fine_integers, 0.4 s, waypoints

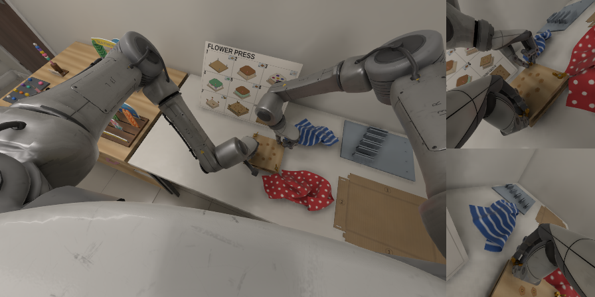R 557 -168 52, 0 0 -100, -11 -99 0, 11, tips 16 36 134, 25 64 135, 7 62 135, -11 43 71. L 456 -24 53, 0 0 -100, -91 41 0, 9, tips 16 -37 134, 26 -63 136, 7 -62 135, -11 -44 71. Base. Camera 120 12 735, 46 9 -88, 19 -98 0
55749,-16824,5180,-31360,1710,35,1056,1619,3600,13374,2529,6360,13522,696,6192,13518,-1057,4349,7141,45573,-2442,5313,-17001,26347,5,931,1633,-3700,13405,2564,-6269,13585,654,-6234,13521,-1071,-4374,7091,0,0,0

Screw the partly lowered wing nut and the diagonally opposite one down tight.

55716,-16751,5156,-30754,6402,14,302,1743,4160,13401,2542,6262,13543,710,6027,13484,-1058,4299,7129,45672,-2548,5215,-11643,29124,22,236,1757,-4288,13470,2564,-6169,13485,657,-6221,13545,-1069,-4373,7100,3,-1,0
